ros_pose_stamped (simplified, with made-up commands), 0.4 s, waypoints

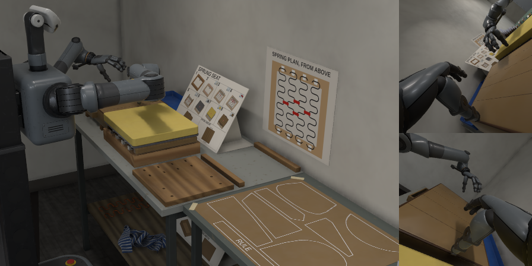R 554 216 141, 6 34 -94, 16 92 35, 90, tips 17 -7 124, 28 100 125, 6 100 125, -13 40 66. L 594 507 157, 51 -42 -75, -38 67 -64, 90, tips 17 6 123, 28 -100 125, 6 -100 125, -17 -100 121. Base. Camera -582 -1996 960, 52 77 -38, 83 -56 1
right_pose: {position: {x: 0.5540, y: 0.2158, z: 0.1409}, orientation: {x: 0.082, y: 0.981, z: 0.177, w: 0.014}}
right_gripper: {position: 0.0899}
right_thumb: {thumb_x: 0.0166, thumb_y: -0.0067, thumb_z: 0.1237}
right_index: {index_x: 0.0284, index_y: 0.0997, index_z: 0.1248}
right_middle: {middle_x: 0.0056, middle_y: 0.0998, middle_z: 0.1245}
right_ring: {ring_x: -0.0131, ring_y: 0.0402, ring_z: 0.0664}
left_pose: {position: {x: 0.5935, y: 0.5066, z: 0.1571}, orientation: {x: -0.277, y: 0.894, z: -0.297, w: 0.191}}
left_gripper: {position: 0.0896}
left_thumb: {thumb_x: 0.0172, thumb_y: 0.0062, thumb_z: 0.1232}
left_index: {index_x: 0.0284, index_y: -0.0995, index_z: 0.1247}
left_middle: {middle_x: 0.0056, middle_y: -0.1002, middle_z: 0.1245}
left_ring: {ring_x: -0.0174, ring_y: -0.1001, ring_z: 0.1210}
base: {forward: 0.0000, left: 0.0000, turn_left: 0.000}

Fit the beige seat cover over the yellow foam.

right_pose: {position: {x: 0.5562, y: 0.2206, z: 0.1206}, orientation: {x: 0.081, y: 0.981, z: 0.175, w: 0.017}}
right_thumb: {thumb_x: 0.0164, thumb_y: -0.0059, thumb_z: 0.1242}
right_index: {index_x: 0.0280, index_y: 0.0997, index_z: 0.1248}
right_middle: {middle_x: 0.0056, middle_y: 0.0999, middle_z: 0.1245}
right_ring: {ring_x: -0.0133, ring_y: 0.0402, ring_z: 0.0665}
left_pose: {position: {x: 0.5948, y: 0.5110, z: 0.1367}, orientation: {x: -0.280, y: 0.894, z: -0.292, w: 0.191}}
left_gripper: {position: 0.0893}
left_thumb: {thumb_x: 0.0179, thumb_y: 0.0054, thumb_z: 0.1239}
left_index: {index_x: 0.0288, index_y: -0.0997, index_z: 0.1252}
left_middle: {middle_x: 0.0056, middle_y: -0.1005, middle_z: 0.1245}
left_ring: {ring_x: -0.0177, ring_y: -0.0999, ring_z: 0.1211}
